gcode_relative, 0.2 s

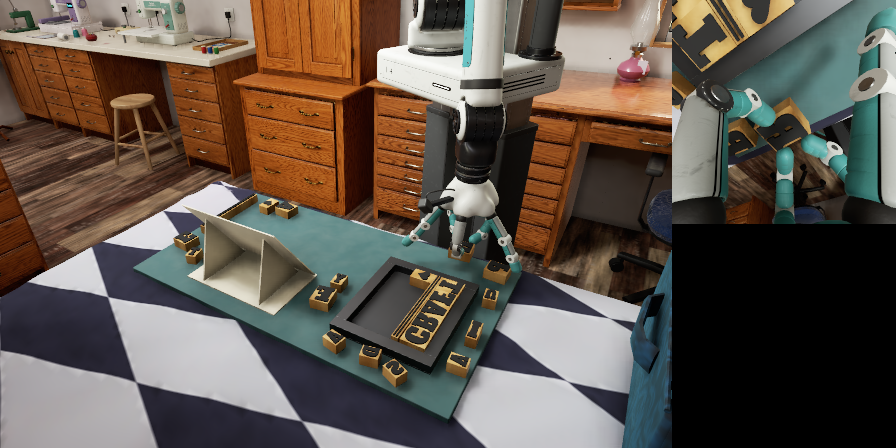R 271 342 55, 1 0 -100, -85 -53 -1, 36, tips 0 -27 133, 102 -33 138, 15 21 133, -14 21 133, -103 -34 137. Base. Camera 847 866 567, -42 -74 -52, -86 51 -4

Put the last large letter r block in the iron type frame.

G91 G1 X9.1 Y1.3 Z12.1 A0.0 B-0.1 C-12.2 S20.6
